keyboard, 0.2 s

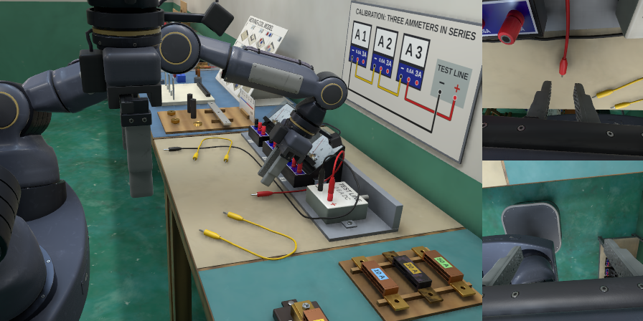R -105 196 441, 0 100 0, 28 0 -96, 110. L 67 427 888, -52 85 -7, 13 0 -99, 30. Base. Camera 479, 1 40 91, 100 -3 0

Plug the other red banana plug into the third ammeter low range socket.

L> a1 f13 x9
